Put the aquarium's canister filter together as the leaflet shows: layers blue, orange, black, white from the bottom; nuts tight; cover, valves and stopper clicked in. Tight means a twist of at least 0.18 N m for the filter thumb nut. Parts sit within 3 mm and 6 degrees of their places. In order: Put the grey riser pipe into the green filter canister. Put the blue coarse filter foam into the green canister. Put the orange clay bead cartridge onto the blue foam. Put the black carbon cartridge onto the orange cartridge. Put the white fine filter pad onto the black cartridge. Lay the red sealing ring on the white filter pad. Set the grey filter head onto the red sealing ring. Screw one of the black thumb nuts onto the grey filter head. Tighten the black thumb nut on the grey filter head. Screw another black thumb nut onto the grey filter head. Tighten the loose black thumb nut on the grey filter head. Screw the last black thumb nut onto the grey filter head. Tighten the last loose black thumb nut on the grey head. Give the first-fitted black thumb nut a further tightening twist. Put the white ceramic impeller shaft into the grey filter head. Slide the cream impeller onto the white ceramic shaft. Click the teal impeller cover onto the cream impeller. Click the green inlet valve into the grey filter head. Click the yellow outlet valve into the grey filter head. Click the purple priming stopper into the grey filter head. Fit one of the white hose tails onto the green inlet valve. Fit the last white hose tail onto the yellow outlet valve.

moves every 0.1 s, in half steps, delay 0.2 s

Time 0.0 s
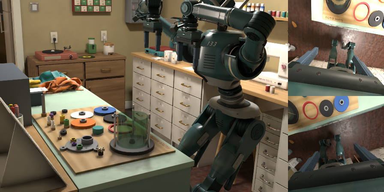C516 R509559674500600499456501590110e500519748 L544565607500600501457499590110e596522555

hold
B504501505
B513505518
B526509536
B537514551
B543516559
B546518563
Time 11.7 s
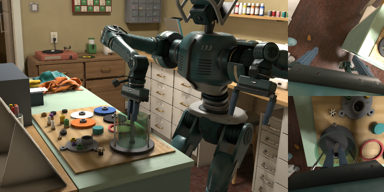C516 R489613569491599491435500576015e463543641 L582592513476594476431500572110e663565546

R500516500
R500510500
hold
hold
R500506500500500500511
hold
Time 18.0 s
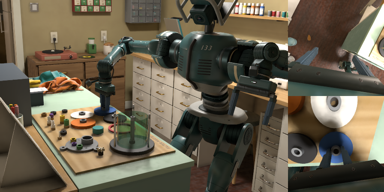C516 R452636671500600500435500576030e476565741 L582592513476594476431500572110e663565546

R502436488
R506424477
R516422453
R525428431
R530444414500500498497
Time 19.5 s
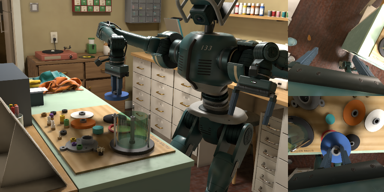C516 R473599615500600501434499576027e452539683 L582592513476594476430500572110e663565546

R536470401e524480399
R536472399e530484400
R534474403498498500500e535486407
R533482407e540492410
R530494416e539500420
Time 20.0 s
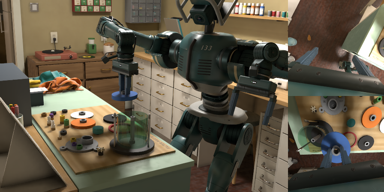C516 R482592590500600501435499576026e457534660 L582592513476594476430500572110e663565546

R522514438
R513528457
R505534479
R501532492
R500520500500498500497
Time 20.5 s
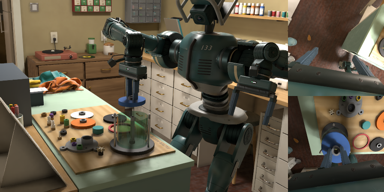C516 R490593569500600501434499575025e466536640 L582592513476594476431500572110e663565546

hold
hold
hold
hold
R500516502500500498500
R503532504
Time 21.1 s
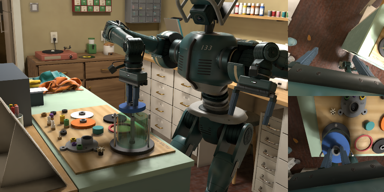C516 R490597569500600501433499575024e466537640 L582592513476594476431500572110e663565546

R501534504
R500526502
R500522500
R500520500
R500512500
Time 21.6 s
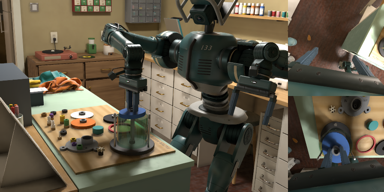C516 R490604570501600500433500575024e465541640 L582592513476594476431500572110e663565546

hold
hold
R500502500
R498496500
R500494500
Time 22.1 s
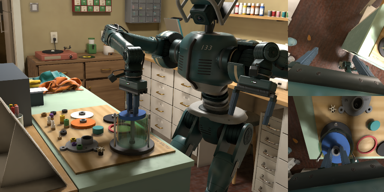C516 R490605570501600500433501575024e465541640 L582592513476594476431500572110e663565546

hold
hold
hold
R498484500
R498468500
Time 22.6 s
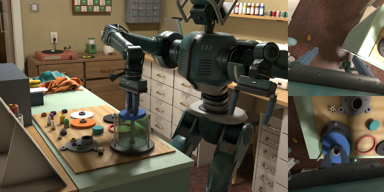C516 R490604570501600500433500575024e465541640 L582592513476594476431500572110e663565546

R498462498
R500466498
R500480498
hold
hold
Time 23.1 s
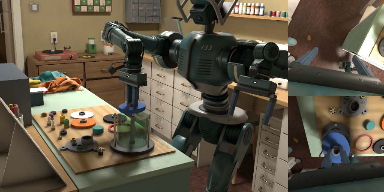C516 R490596569501600500433500575024e465538640 L582592513476594476431500572110e663565546

hold
hold
R500512502498500498500e498498502
R502524502
R502524502
R500524502
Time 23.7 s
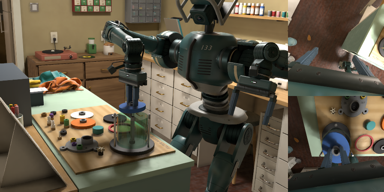C516 R490598570501600500433501575024e465538640 L582592513476594476431500572110e663565546

R500522502
R500522500498500498500
R500522500
R500520500
R500514500
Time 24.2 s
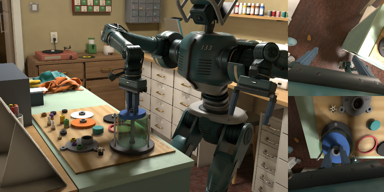C516 R490604570502600499433502575024e464540640 L582592513476594476431500572110e663565546

hold
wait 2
R500504500
R500496500
hold
R500496500
